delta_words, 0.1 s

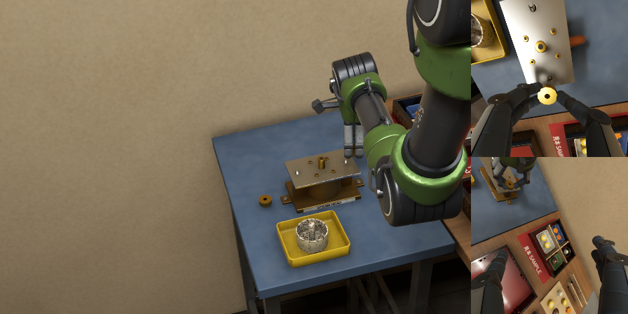R 403 654 1007, -27 75 61, 18 -58 79, 126, tips 0 -75 146, 12 74 147, -12 74 147. L 163 848 1044, 0 100 -2, 10 2 99, 19, tips 0 17 145, 12 -19 146, -12 -20 147. Base. Camera 965, -7 63 77, 99 11 0

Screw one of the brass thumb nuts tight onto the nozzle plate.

R right 0 L left 15 down 4 away 1 ccw 3 close 14t500486494i500511496m500514495 B500500500
